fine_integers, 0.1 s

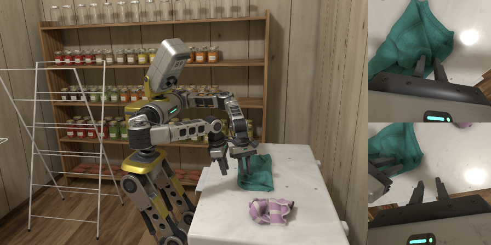R 436 -243 955, 19 17 -97, 6 -99 -16, 30. L 498 -122 895, 16 -15 -98, -77 -63 -3, 22. Base. Camera 724 -1401 1535, -35 89 -30, 93 36 -4
43604,-24336,95498,-29620,-681,-2862,3003,49788,-12198,89484,27611,-13177,3199,2203,0,0,0

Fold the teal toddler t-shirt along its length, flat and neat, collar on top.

43618,-24316,95522,-29628,-683,-2870,3003,49297,-12245,91460,27583,-13231,3200,2377,-3,5,-3
